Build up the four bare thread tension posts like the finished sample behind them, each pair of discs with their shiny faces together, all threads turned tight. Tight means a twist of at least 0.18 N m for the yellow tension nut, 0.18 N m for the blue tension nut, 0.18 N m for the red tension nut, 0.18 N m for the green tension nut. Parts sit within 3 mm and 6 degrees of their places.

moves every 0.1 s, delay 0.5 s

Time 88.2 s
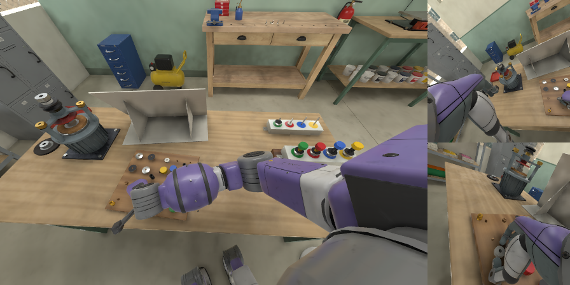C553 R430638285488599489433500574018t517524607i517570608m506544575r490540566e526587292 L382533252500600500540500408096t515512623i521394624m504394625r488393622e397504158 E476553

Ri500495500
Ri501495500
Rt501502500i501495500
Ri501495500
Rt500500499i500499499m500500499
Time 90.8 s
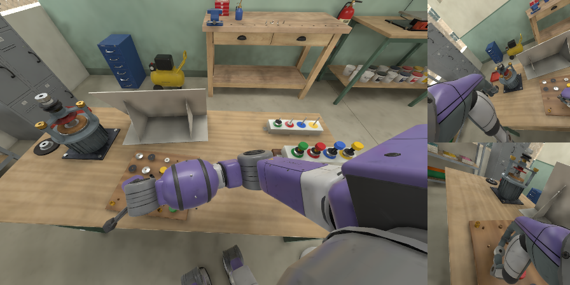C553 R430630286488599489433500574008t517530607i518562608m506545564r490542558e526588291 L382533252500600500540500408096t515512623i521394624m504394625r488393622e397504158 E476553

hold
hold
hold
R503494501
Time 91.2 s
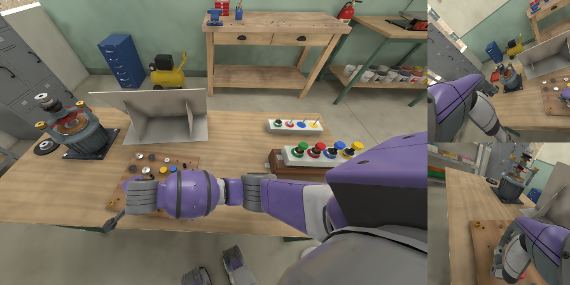C553 R430630285488599488433501574008t517530607i518562608m506545564r490542558e527595279 L382533252500600500540500408096t515512623i521394624m504394625r488393622e397504158 E476553

R507488504
R517483512
R528480519500501500500
R536480525500503500500
R540481527500504500500
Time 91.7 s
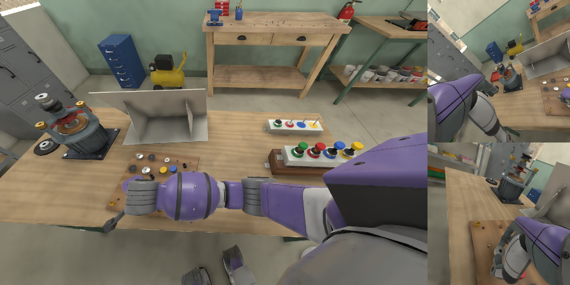C553 R430630286488599489433500574008t517530607i518562608m506545564r490542558e527596278 L382533252500600500540500408096t515512623i521394624m504394625r488393622e397504158 E476553

R542481528500506500500
R542482528500507500500e534492512
R542482528500509499500e533490512
R542482528500510499500
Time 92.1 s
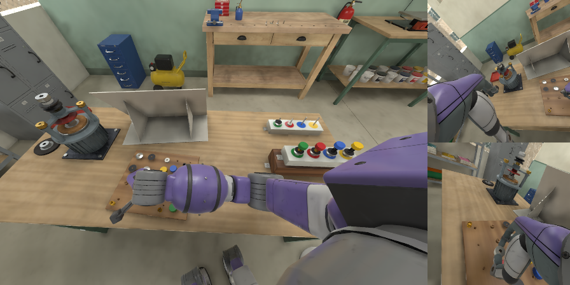C553 R437623290488599489434500575008t517530607i518562608m506545564r490542558e533595281 L382533252500600500540500408096t515512623i521394624m504394625r488393622e397504158 E476553

R543483528500510500500
R543486528500509500500
R544487529500510499500
R544489530500510499500
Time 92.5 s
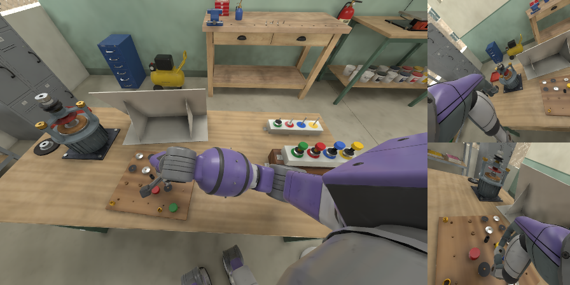C553 R454615302486599490440500580008t517530607i518562608m506545564r490542558e548593286 L382533252500600500540500408096t515512623i521394624m504394625r488393622e397504158 E476553

R543491529500509500500e536481502
R543493529500510500500e537479500
R545495530500510500500
R545497530500510499500
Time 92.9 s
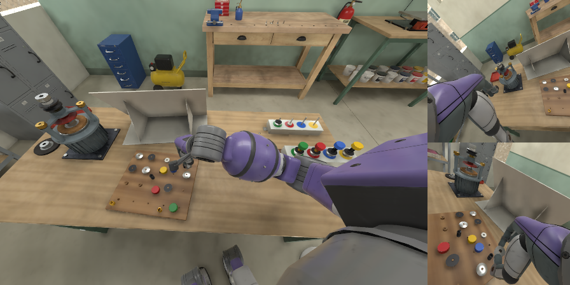C553 R473608314485599492452499588008t517530607i518562608m506545564r490542558e562588289 L382533252500600500540500408096t515512623i521394624m504394625r488393622e397504158 E476553

R545499530500510499500
R545501530500510500500
R545504529500510500500
R545506530501510500500
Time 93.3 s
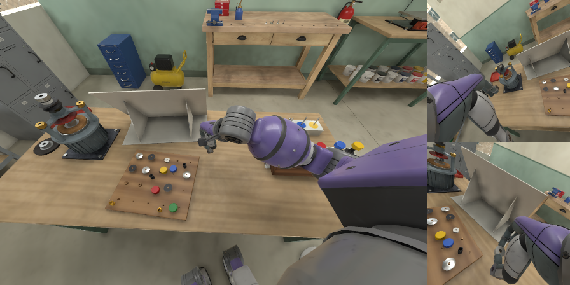C553 R492603326484599494465500594008t517530607i518562608m506545564r490542558e578580289 L382533252500600500540500408096t515512623i521394624m504394625r488393622e397504158 E476553

R543508529500510500500
R544509529500510500500
R546510528500510500500e516481494
R545510525500509499500
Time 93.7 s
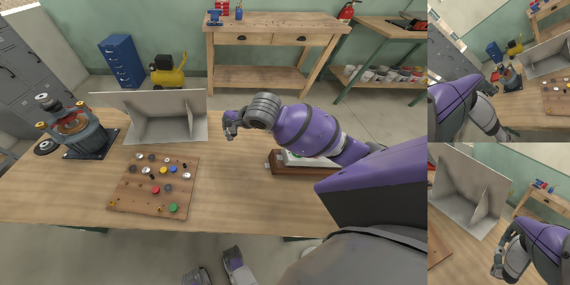C553 R511603339484599496480500598008t517530607i518562608m506545564r490542558e592571285 L382533252500600500540500408096t515512623i521394624m504394625r488393622e397504158 E476553

R547509524501510499500
R547508522501510500500
R549507520500510500500
R549506519500510500500
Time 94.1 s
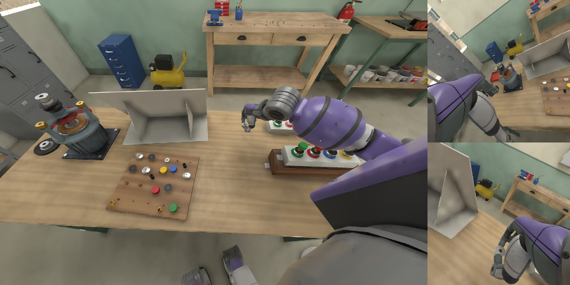C553 R531606352483599499494500600008t517530607i518562608m506545564r490542558e601563281 L382533252500600500540500408096t515512623i521394624m504394625r488393622e397504158 E476553

R550505517500510499500
R551505515500509499500
R552504513501508499500e506486498
R552503511501507500500
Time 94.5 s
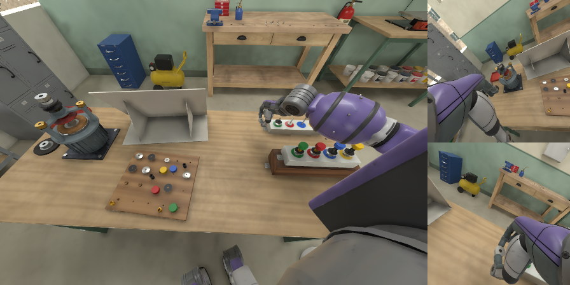C553 R551610362483599501509500600008t517530607i518562608m506545564r490542558e606556279 L382533252500600500540500408096t515512623i521394624m504394625r488393622e397504158 E476553

R554502510500505500500
R552503508500503500500
R549502507500502499500
R542504505
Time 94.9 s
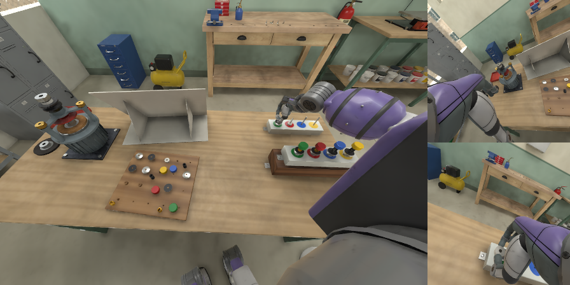C553 R573612369484599503523501597008t517530607i518562608m506545564r490542558e609551277 L382533252500600500540500408096t515512623i521394624m504394625r488393622e397504158 E476553

R528506503
R515507502
R506506500
hold
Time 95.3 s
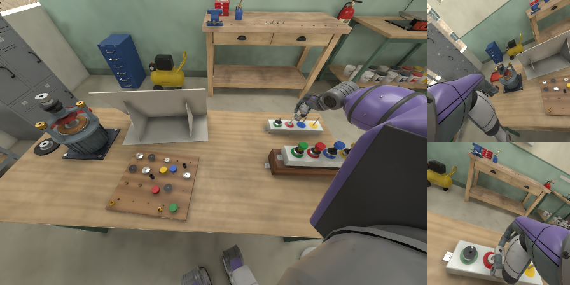C553 R596614373484599505530500595008t517530607i518562608m506545564r490542558e611546276 L382533252500600500540500408096t515512623i521394624m504394625r488393622e397504158 E476553

hold
hold
hold
R500501501
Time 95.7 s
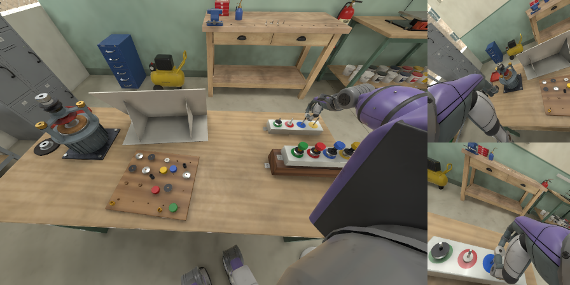C553 R608616375484599505531500595008t517530607i518562608m506545564r490542558e610547277 L382533252500600500540500408096t515512623i521394624m504394625r488393622e397504158 E476553

R500503501
R500504500
R500503500
R500503500
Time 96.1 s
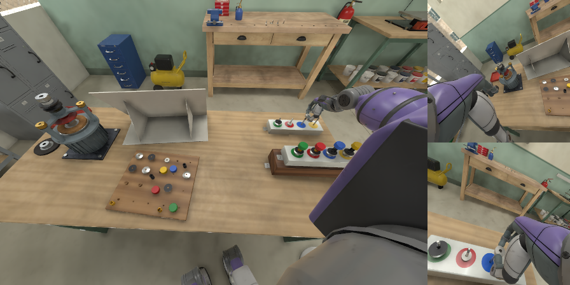C553 R609617374484599505531500595008t517530607i518562608m506545564r490542558e610548277 L382533252500600500540500408096t515512623i521394624m504394625r488393622e397504158 E476553

R500503500
R499503500
R499503500
R500503500
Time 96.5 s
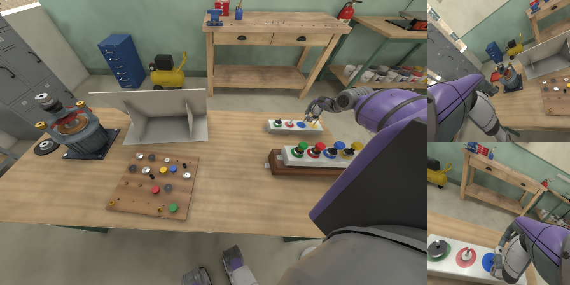C553 R609618375485599505531500595008t517530607i518562608m506545564r490542558e610549277 L382533252500600500540500408096t515512623i521394624m504394625r488393622e397504158 E476553

R500503500
R500504500
R500504500
R500503500
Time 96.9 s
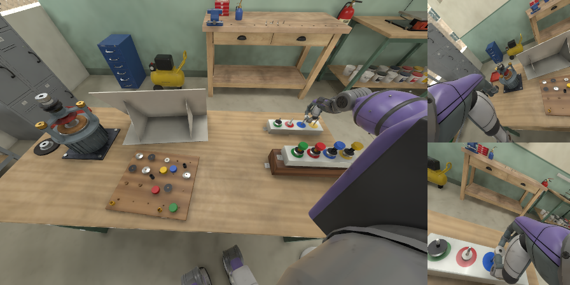C553 R609619375484599505531500595008t517530607i518562608m506545564r490542558e609550277 L382533252500600500540500408096t515512623i521394624m504394625r488393622e397504158 E476553

R500503500
R500504500
R500504500
R500505500
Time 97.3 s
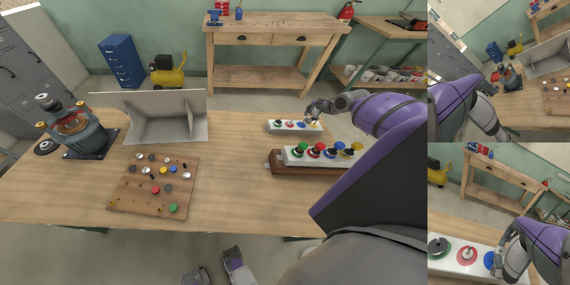C553 R609621375484599505531500595008t517531607i518562608m506545564r490542558e609551278 L382533252500600500540500408096t515512623i521394624m504394625r488393622e397504158 E476553

R500506500
R500506500
R500505500
R500506500
